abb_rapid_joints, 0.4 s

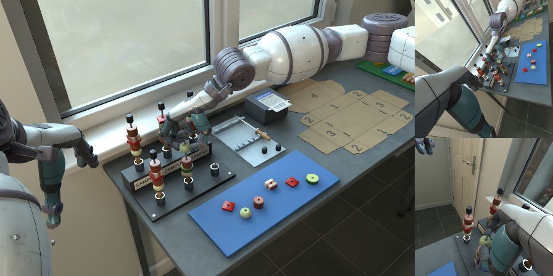R joints 111 37 -87 103 73 -50 49, 746 57 957, -17 29 -94, 88 47 -1, 11, tips 24 35 134, 26 78 135, 9 55 79. L joints 94 67 -43 99 102 -83 -27, 693 384 1117, 0 0 -100, -54 84 0, 119, tips 22 14 152, 30 -130 154, 6 -130 154. Torso joints 416. Base. Camera 207 548 1576, 53 -57 -62, -75 -66 -3
T_ROB_R: MoveAbsJ [111.4,36.8,-87.1,102.9,72.5,-50.3,48.6], vmax, fine, tool0;
T_ROB_R: g_MoveTo 11.4;
T_ROB_R: Set_thumb [24.0,34.7,133.5];
T_ROB_R: Set_index [26.3,77.8,135.4];
T_ROB_R: Set_middle [8.8,55.3,78.5];
T_ROB_L: MoveAbsJ [94.4,67.3,-43.0,99.5,102.2,-82.7,-27.4], vmax, fine, tool0;
T_ROB_L: g_MoveTo 119.0;
T_ROB_L: Set_thumb [21.5,13.5,151.9];
T_ROB_L: Set_index [29.9,-129.7,153.6];
T_ROB_L: Set_middle [5.8,-130.2,154.5];
Set_torso [416.0];
Set_base [0.0,0.0,0.0];

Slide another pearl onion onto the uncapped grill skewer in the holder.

T_ROB_R: MoveAbsJ [109.2,36.7,-87.9,102.4,70.0,-48.5,48.9], vmax, fine, tool0;
T_ROB_R: g_MoveTo 0.0;
T_ROB_R: Set_thumb [24.2,38.9,131.9];
T_ROB_R: Set_index [27.3,71.5,133.1];
T_ROB_R: Set_middle [8.8,55.3,78.4];
T_ROB_L: MoveAbsJ [94.4,67.3,-42.9,99.5,102.2,-82.7,-27.4], vmax, fine, tool0;
Set_base [-0.1,0.1,0.0];
